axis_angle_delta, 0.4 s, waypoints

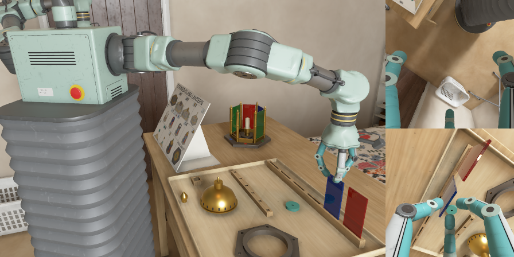R -2 -777 941, 0 0 -100, -50 86 0, 25, tips 0 -21 147, 18 10 146, -18 10 147. L 410 189 1204, 0 0 -100, -98 -22 0, 142, tips 0 82 147, 71 -41 147, -71 -41 147. Base. Camera -814 -596 1371, 90 24 -35, 24 -97 -4

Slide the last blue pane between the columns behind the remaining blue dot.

right position: 0.1 -0.1 -2.5; rotation: -0.99 0.12 0.07 0.4; gripper: 2.5; thumb: 0.0 0.0 0.0; index: -0.1 -0.1 0.0; middle: 0.0 0.0 0.0
left position: 0.0 0.0 0.0; rotation: 0.97 -0.06 0.22 0.2
base: 0.0 0.0 0.0
